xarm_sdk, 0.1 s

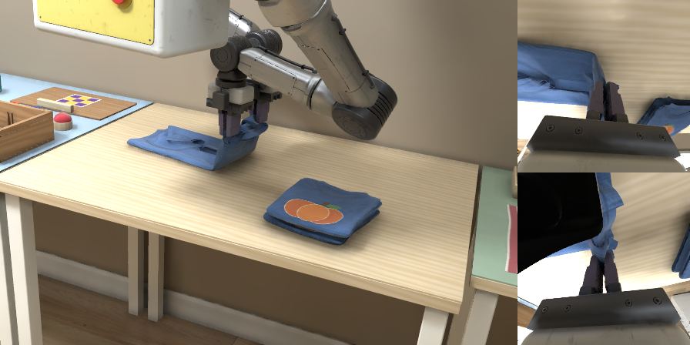R 297 -21 889, 0 -3 -100, 0 -100 3, 8. L 424 -21 891, 1 -3 -100, -1 -100 3, 7. Base. Camera -785 -737 1325, 80 46 -38, 53 -85 8
right.set_servo_cartesian([297.0, -20.9, 889.3, 178.2, 0.2, -0.3])
right.set_gripper_position(70)
left.set_servo_cartesian([424.4, -20.7, 891.0, 178.3, -0.5, -0.4])
left.set_gripper_position(66)
base.move(0.0, 0.0, 0.0)

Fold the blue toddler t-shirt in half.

right.set_servo_cartesian([297.3, 5.2, 902.3, 177.7, 0.2, -0.3])
left.set_servo_cartesian([423.8, 5.6, 904.0, 177.9, 0.0, -0.4])
left.set_gripper_position(63)
